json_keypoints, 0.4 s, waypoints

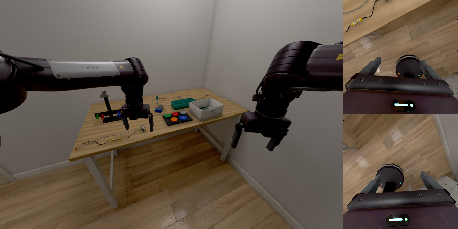R 458 -237 236, 0 0 -100, 0 -100 0, 110. L 560 212 195, 0 0 -100, 0 -100 0, 110. Base. Camera 143 11 534, 85 9 -52, 11 -99 0
{"right": {"points": [457.8, -237.2, 355.6, 457.8, -172.3, 235.6, 457.7, -302.3, 235.7]}, "left": {"points": [560.2, 211.7, 314.7, 560.3, 146.6, 194.7, 560.2, 276.6, 194.6]}, "base": [0.0, 0.0, 0.000]}

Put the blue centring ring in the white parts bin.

{"right": {"points": [459.5, -237.9, 354.3, 459.4, -172.9, 234.3, 459.3, -302.9, 234.3]}, "left": {"points": [561.7, 210.8, 313.4, 561.6, 145.9, 193.3, 561.6, 275.9, 193.4]}, "base": [35.7, -19.1, 0.000]}
